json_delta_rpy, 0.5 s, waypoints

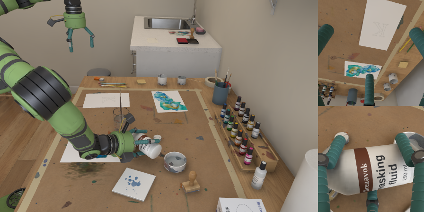R 399 -503 70, 92 -22 -32, -1 -84 54, 74. L 441 -30 293, 0 0 -100, 0 100 0, 102. Camera -114 -975 622, 66 56 -50, 67 -74 4

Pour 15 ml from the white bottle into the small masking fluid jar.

{"right": {"position": {"x": 0.1, "y": -0.4, "z": 0.8}, "rotation": {"roll": -0.2, "pitch": 0.0, "yaw": 0.0}, "grip": 0.71}, "left": {"position": {"x": 0.0, "y": 0.1, "z": 0.0}}}
